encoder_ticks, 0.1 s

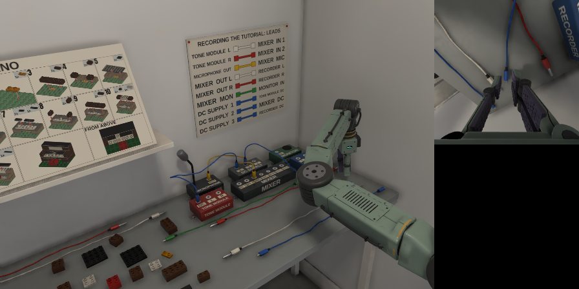R joints 7 89 74 75 -88 -101 56, 655 -439 68, -5 -9 -99, 66 -75 4, 20. Torso joints 579. Base. Camera 226 595 706, 66 -61 -43, -70 -71 -8
2130,3059,2886,2901,1048,901,2690,20,579,0,0,2048

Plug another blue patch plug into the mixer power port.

2127,3043,2890,2909,1056,911,2687,20,579,0,0,2048
